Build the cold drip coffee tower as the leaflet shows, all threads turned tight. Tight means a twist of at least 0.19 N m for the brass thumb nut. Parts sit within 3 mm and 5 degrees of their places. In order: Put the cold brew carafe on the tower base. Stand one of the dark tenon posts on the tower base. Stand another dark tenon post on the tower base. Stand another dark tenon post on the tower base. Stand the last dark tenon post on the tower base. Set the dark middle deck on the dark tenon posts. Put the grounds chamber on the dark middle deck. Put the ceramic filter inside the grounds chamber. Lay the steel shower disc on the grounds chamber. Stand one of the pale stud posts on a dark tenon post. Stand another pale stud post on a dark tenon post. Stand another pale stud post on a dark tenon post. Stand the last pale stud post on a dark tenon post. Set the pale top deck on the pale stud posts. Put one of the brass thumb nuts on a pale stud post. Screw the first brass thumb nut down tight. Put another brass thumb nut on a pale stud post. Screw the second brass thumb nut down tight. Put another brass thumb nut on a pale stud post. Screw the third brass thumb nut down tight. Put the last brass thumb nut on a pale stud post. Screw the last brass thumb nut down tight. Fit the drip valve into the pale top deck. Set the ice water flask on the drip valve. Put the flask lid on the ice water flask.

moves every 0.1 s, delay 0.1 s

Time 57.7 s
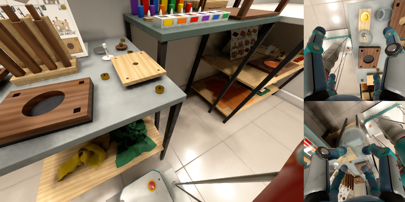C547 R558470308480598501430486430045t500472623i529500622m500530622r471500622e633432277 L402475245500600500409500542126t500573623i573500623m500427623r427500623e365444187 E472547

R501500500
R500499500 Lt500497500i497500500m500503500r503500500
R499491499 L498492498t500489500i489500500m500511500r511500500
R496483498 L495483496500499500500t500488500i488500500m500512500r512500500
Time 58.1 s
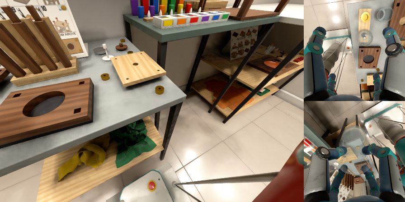C547 R558470308480598501430486430045t500472623i529500622m500530622r471500622e633432277 L402475245500600500409500542126t500571623i571500623m500429623r429500623e365444187 E472547

R482487496500499500500 L487481491500491499500t500490500i489500500m500511500r511500500
R466498493500497500500 L478484486500481500500t500493500i489500500m500511500r511500500
R452508490500491500500 L472487483500476500500t500494500i489500500m500511500r511500500
R445514489500484500500e453515574 L470489482500476500500t500495500i489500500m500511500r511500500
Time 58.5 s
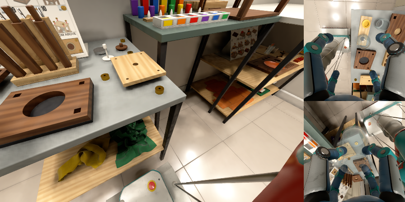C547 R548467306480598500432486428045t500472623i529500622m500530622r471500622e628433290 L395468240500600500403500524100t500558624i556500624m500444624r444500624e366441181 E472547

R442517488499483501500 L473494484500484500500t500495500i489500500m500511500r511500500
R441519487499485501500 L478498486t500494500i489500500m500511500r511500500
R441519488500486500500 L486499491500499500500t500492500i489500500m500511500r511500500
R441519488500486500500 Lt500491500i488500500m500512500r512500500
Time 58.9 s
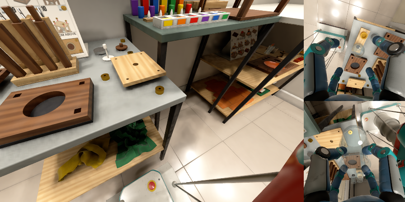C547 R522476301480598494451485414045t500472623i529500622m500530622r471500622e604440319 L384466234500600500400500505081t500551624i544500624m500456624r456500624e370438168 E472547

R441519488500486501500 Lt500491500i488500500m500512500r512500500
R441520488500487501500 Lt500491500i487500500m500513500r513500500
R441519488500487501500 L501499499t500488500i487500500m500513500r513500500
R441519488500487500500 Lt500488500i487500500m500513500r513500500
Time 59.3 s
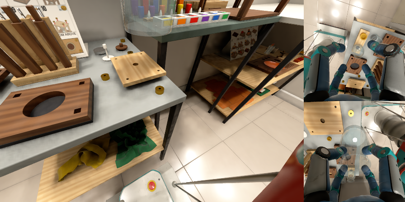C547 R497485296482598490469485406045t500472623i529500622m500530622r471500622e573446332 L384466234500600500400500505056t500540624i530500624m500470624r470500624e371437167 E472547

R441519488500487500500 Lt500487499i494500499m500506499r506500499
R441520489500486501500 Lt500487499i495500499m500505499r505500499
R441520489501485501500 Lt500497499i494500498m500506498r506500498
R441519489501485501500 Lt500489495i480500491m500520491r520500491
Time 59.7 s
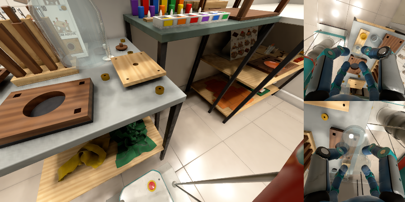C547 R471494291485598487489485402045t500472623i529500622m500530622r471500622e546452332 L384467234500600500400500505032t500524623i521500623m500479623r479500623e371437167 E472547

R443519490500485501500 Lt500496500i499500500m500501500r501500500
R448520491500486501500 Lt500498501
R459521493500491501500 Lt500501503
R470520495500496501500 Lt500496498i494500497m500506497r506500497
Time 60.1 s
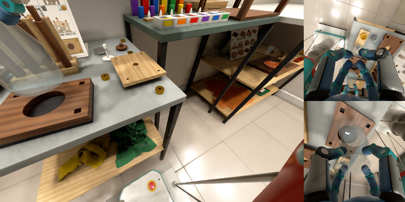C547 R448503286488598484510485402045t500472623i529500622m500530622r471500622e523457323 L384467234500600500400500505023t500520622i516500622m500484622r484500622e371437167 E472547

R483518498 Lt500484492i477500487m500523487r523500487
R494515499 Lt500499500i502500501m500498501r498500501
R500509500 Lt500504503
hold
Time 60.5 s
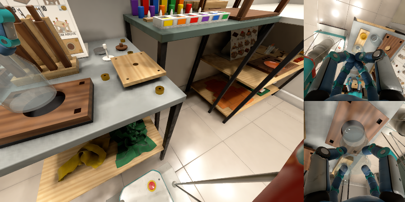C547 R442511285488598483512485402045t500472623i529500622m500530622r471500622e516462318 L384467234500600500400500505009t500513620i509500619m500490619r491500619e371437167 E472547

hold
Li503500501m500497501r497500501
hold
hold
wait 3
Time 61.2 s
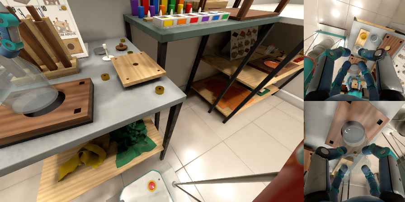C547 R442512286487598483512485402045t500472623i529500622m500530622r471500622e516462318 L384467234500600500400500505024t500519623i519500623m500481623r481500623e371437167 E472547

R501498499
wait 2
R500501501
R499504502501500499500
R499504502
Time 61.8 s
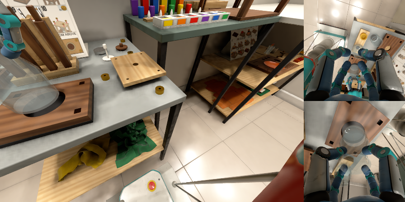C547 R442512286488598484512485402045t500472623i529500622m500530622r471500622e517463318 L384467234500600500400500505024t500519623i519500623m500481623r481500623e371437167 E472547

R499503502501500499500
R500501501501500500500
hold
hold
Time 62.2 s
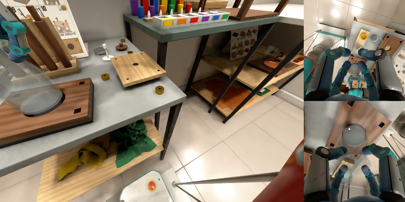C547 R441514287489598485512486402045t500472623i529500622m500530622r471500622e516463318 L384467234500600500400500505024t500519623i519500623m500481623r481500623e371437167 E472547

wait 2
R501501500
R500503500
R500505499
R500505499
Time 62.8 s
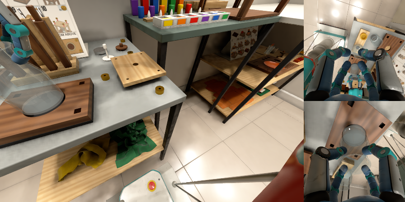C547 R441515287488598485512486402045t500472623i529500622m500530622r471500622e516464318 L384467234500600500400500505024t500519623i519500623m500481623r481500623e371437167 E472547

R501506499
R501507499t500533481m500455468r544500467
R500507499
R500505499501500499500
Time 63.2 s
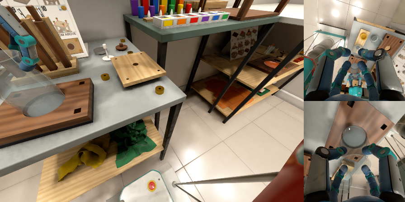C547 R441519287488598485512486402045t500472623i529500622m500530622r471500622e516466318 L384467234500600500400500505024t500519623i519500623m500481623r481500623e371437167 E472547

hold
R501500500500500500500
hold
hold
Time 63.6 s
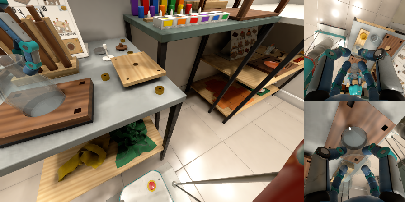C547 R441520287489598486512487402045t500472623i529500622m500530622r471500622e516466317 L384467234500600500400500505024t500519623i519500623m500481623r481500623e371437167 E472547

hold
Rt500526487i465500480m500463479r536500478
Rt500509497i486500496m500486496r514500495
Rt500499500i501500500m500500501r499500500
Rt500498500i502500500m500502500r499500500
Rt500497500i503500500m500502500r498500500
Rt500497500i503500500m500503500r497500500
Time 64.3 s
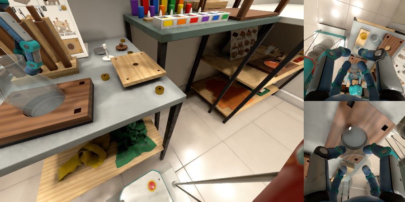C547 R441520287489598485512486402050t500469623i531500622m500533623r468500623e516466318 L384467234500600500400500505024t500519623i519500623m500481623r481500623e371437167 E472547

R501500499t500487500i512500500m500512500r488500500
Rt500486500i513500500m500514500r485500500
Rt500489500m500510500r489500500
Ri506500500
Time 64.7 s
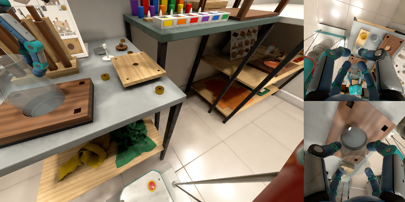C547 R442520287489598485511487402073t500457623i541500623m500543623r457500623e516466318 L384467234500600500400500505024t500519623i519500623m500481623r481500623e371437167 E472547

hold
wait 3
E507496
E528483
E560464
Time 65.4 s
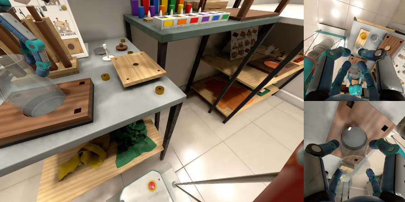C547 R442520287489598485511487402078t500454623i545500623m500546623r454500623e516466317 L384467234500600500400500506024t500519623i519500623m500481623r481500623e371437168 E473547

E593444
E621428
E638417
L500499499 E643414
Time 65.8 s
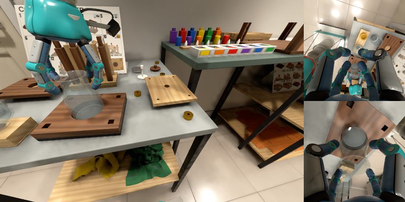C536 R464525300485598490478487403078t500454623i545500623m500546623r454500623e544471305 L392471270500600500408500538024t500519623i519500623m500481623r481500623e358442211 E492536

R500499500 E635419
E614432
E583451
E548472
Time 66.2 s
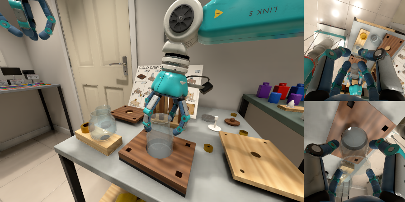C515 R511534306481598500428487432078t500454623i545500623m500546623r454500623e580480265 L434480320500600500445500583024t500519623i519500623m500481623r481500623e373450291 E525516

hold
hold
hold
hold
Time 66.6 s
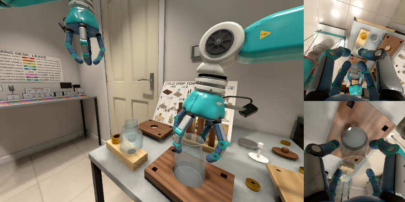C510 R524536303482598503418487445078t500454623i545500623m500546623r454500623e586482251 L451482330500600500459500591024t500519623i519500623m500481623r481500623e386453311 E535510

hold
hold
R502489497 L502489500
R507479494 L506482501500501500500
R515472486500503499500 L520488505500503499500
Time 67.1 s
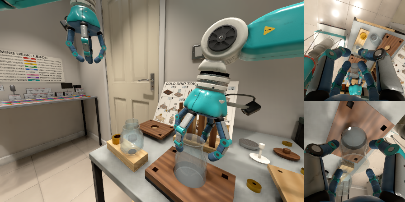C510 R525533302482598503418487445078t500454623i545500623m500546623r454500623e587481251 L452480330500600500459500591024t500519623i519500623m500481623r481500623e387453312 E535510

R521470478499506498500 L534500510500508498500
R528466471498508498500 L546510514500518496500e536510530
R533463465498509498500 L553516516501526495500e539510528
R535461462498509497500 L557518516502527494500e541508525
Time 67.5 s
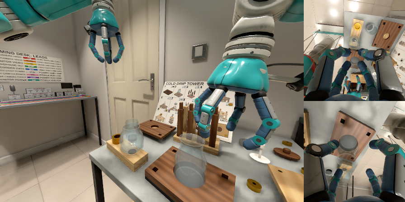C510 R536520292485599504413488453078t500454623i545500623m500546623r454500623e596474245 L467481335504600499478502597025t500519623i519500623m500481623r481500623e399457323 E535510

R535460462498509497500 L558519516501525494500e542509522
R535461462498509497500 L557520517501524494500
R535461462498510498500 L558521517501524494500
R535460462498510498500 L558521517501524494500
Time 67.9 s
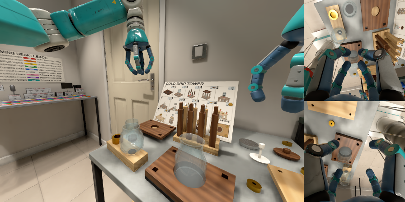C510 R551504276489599504407491466078t500454623i545500623m500546623r454500623e610464232 L493490343511599497515501599025t500519623i519500623m500481623r481500623e417461333 E535510

R535460462498509497500 L557521517501525494500
R535461462498509497500 L553521516501526494500
R535460462498509497500 L549521514501525494500
R536460461498509497500e511474449 L541521511501516495500
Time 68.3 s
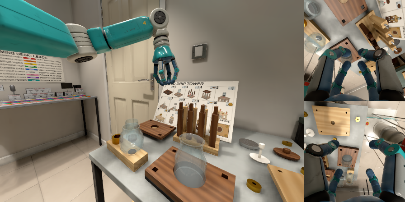C510 R566487260494600503402494480078t500454623i545500623m500546623r454500623e620454214 L517500350517598492551499586025t500519623i519500623m500481623r481500623e439469338 E535510

R535460461498509497500e507473447 L531521508
R534461462498510497500e502475447 L517519503501501499500
R535464462498510498500e500481448 L508516500
R536483461499508498500 L502509499
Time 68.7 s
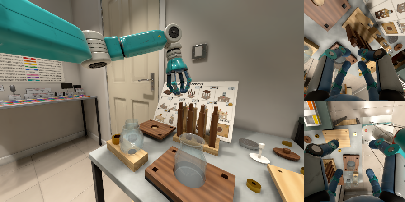C510 R582471244498600501400498494078t500454623i545500623m500546623r454500623e623444192 L528508353519598491559496581025t500519623i519500623m500481623r481500623e451473337 E535510

R535504462499505498500
R529521469 L500499499
R521529478
R514527485
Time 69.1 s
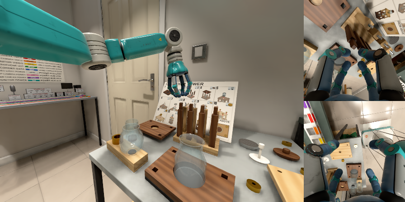C510 R595475229500600500400500500078t500454623i545500623m500546623r454500623e624446170 L529510353519598491559496581025t500519623i519500623m500481623r481500623e452475337 E535510

R510519489
R505509494
R501502498
hold
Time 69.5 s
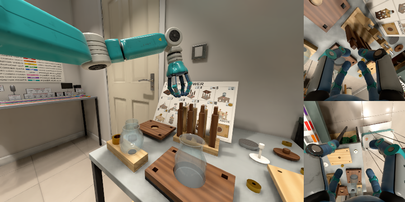C510 R599482226500600500400500500078t500454623i545500623m500546623r454500623e624449161 L529510353519598491559496581025t500519623i519500623m500481623r481500623e452475337 E535510

hold
L500506501500499500500
L500514504
L501520504500499500500
L503520502
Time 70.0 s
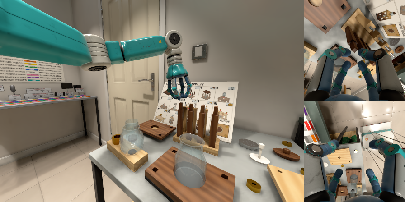C510 R599482226500600500400500500078t500454623i545500623m500546623r454500623e624449161 L529514354519598491558496581025t500519623i519500623m500481623r481500623e452477337 E535510

L503516499
L502512499
hold
L500501499
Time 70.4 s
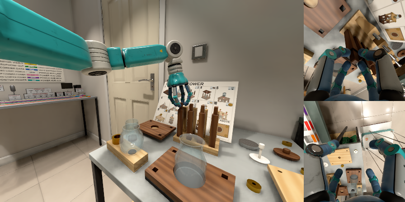C510 R599482226500600500400500500078t500454623i545500623m500546623r454500623e624449161 L530521354519598491558496582025t500519623i519500623m500481623r481500623e452480337 E535510

hold
hold
Lt500496500i496500500m500504500r504500500
Lt500495500i495500500m500505500r505500500
Lt500495500i495500500m500505500r505500500
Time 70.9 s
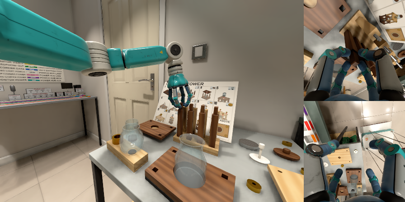C510 R599482226500600500400500500078t500454623i545500623m500546623r454500623e624449161 L530522354519598491558496582024t500519623i519500623m500481623r481500623e452481337 E535510

Lt500495500i495500500m500505500r505500500
Lt500495500i495500500m500505500r505500500
Lt500495500i495500500m500505500r505500500
Lt500495500i494500500m500506500r506500500
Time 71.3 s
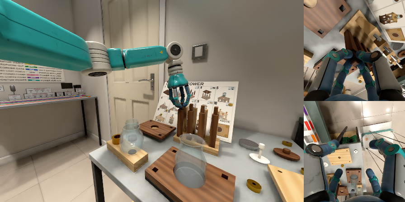C510 R599482226500600500400500500078t500454623i545500623m500546623r454500623e624449161 L530522354519598491558496582011t500512623i513500623m500487623r487500623e452481337 E535510

Lt500494497i491500495m500510495r510500495
Lt500481487i473500480m500527480r527500480
Lt500472476i462500462m500538462r538500462
L499497499t500470472i460500457m500540456r540500456
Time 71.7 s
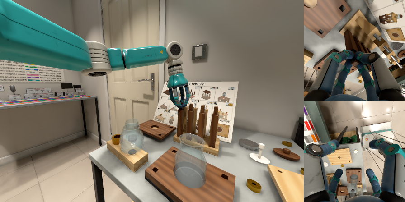C510 R599482226500600500400500500078t500454623i545500623m500546623r454500623e624449161 L530522354519598491558496582006t500510623i510500623m500489624r490500623e452481337 E535510

L499488499t500471473i461500459m500539458r539500458
L499477500t500471474i462500460m500539459
L498465499t500471475
L496457497
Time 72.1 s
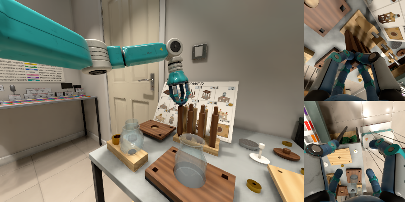C510 R599482226500600500400500500078t500454623i545500623m500546623r454500623e624449161 L530518354519598491558496582005t500508622i509500622m500490623r491500623e452478337 E535510

L490452487
L483452474500502501500
L476459461501503502500
L472466453501504502500
